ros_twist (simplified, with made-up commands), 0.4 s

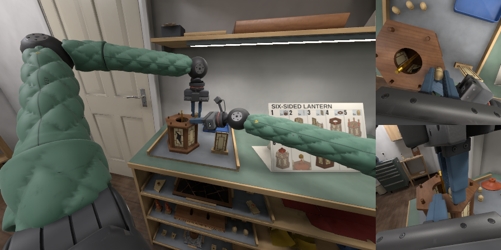R 529 445 176, -30 92 -23, 95 31 0, 0. L 563 449 198, 1 -1 -100, 52 -85 1, 19. Base. Camera 123 70 419, 64 64 -43, 71 -71 0

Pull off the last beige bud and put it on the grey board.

right_twist: {linear: {x: -0.001, y: -0.001, z: 0.001}, angular: {x: 0.00, y: 0.00, z: 0.00}}
right_gripper: {position: 0.000}
left_twist: {linear: {x: 0.081, y: 0.087, z: 0.052}, angular: {x: 0.01, y: 0.02, z: 0.40}}
left_gripper: {position: 0.000}
cmd_vel: {linear: {x: 0.000, y: 0.000}, angular: {z: 0.000}}
